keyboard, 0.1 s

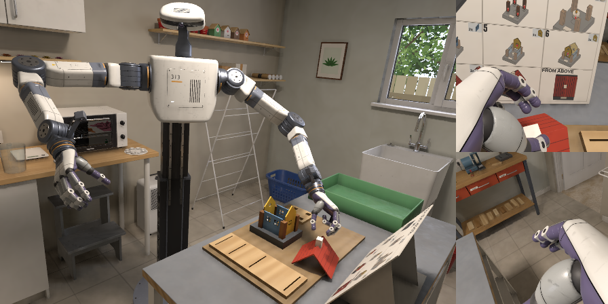R -320 346 727, 76 64 -3, -4 0 -100, 96, tips 15 -12 123, 21 106 124, 4 106 125, -13 107 122, -28 104 102. L 366 536 931, -36 72 -60, -86 -1 51, 35, tips 15 -22 124, 24 -72 125, 6 -72 125, -10 -40 66, -22 -39 59. Base. Camera 1515, 2 29 96, 100 -7 0

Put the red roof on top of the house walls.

L> x1
